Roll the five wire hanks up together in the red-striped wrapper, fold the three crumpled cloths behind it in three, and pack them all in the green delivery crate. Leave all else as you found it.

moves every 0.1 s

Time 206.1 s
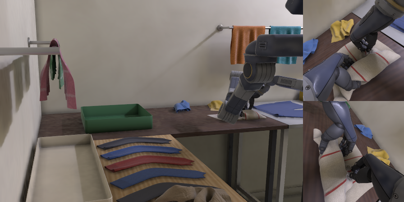C511 R642611737495599490411500546000t514541625i522551626m504548626r487547621l473549609e725569680 L625608719521596481516477404053t515486624i520418625m504419626r488422622l472421609e592587638

Ll500501500
Lt500498500
L500501499
Lt500499500
Li501500501
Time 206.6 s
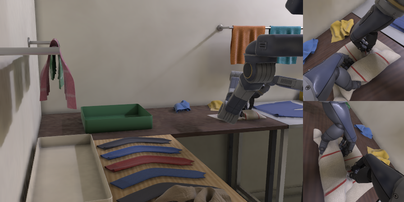C511 R642611737495599490411500546000t514541625i522551626m504548626r487547621l473549609e725569680 L625609719521596481516477404053t515487625i520418625m504419626r488422622l472422609e592587637

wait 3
Rt502514495i498492497m500497498r500501500l499501501 L500500498
Rt502505497i499499499m499504499r500507501l498507501
Rt501494499i499508499m499512500r500514501l499512501
Rt501490500i499510499m500512500r500510500l500514500 L500500499
Rt501489500i499511499m500511500r500508499l501509500
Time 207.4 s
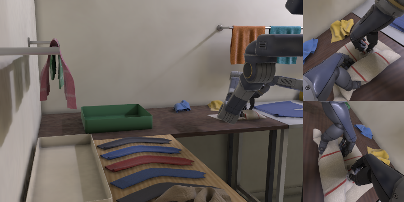C511 R642611737495599490411500546006t515537624i521557625m504558625r487559622l471560610e725569680 L625609719521596481516477404054t515487625i521417626m504419626r488423622l472422609e592587637

Rt500494500i500506500m500505500r500504500
Rt500498500i500501500r500503500
Rl500501499
hold
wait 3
R500498499t500494500i500507500m500507500r500507500l500507500
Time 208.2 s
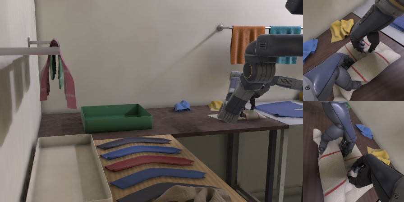C511 R642611737495599490411500546017t515531624i521562625m504563625r487563622l472565609e725569680 L625609719521596481516477404054t515487625i521417626m504419626r488423622l472422609e592587637

R501497500500500501500
R501496501500501501500t500495500
R502495502500502501500
R502493503500502502500
R503492503500502502500
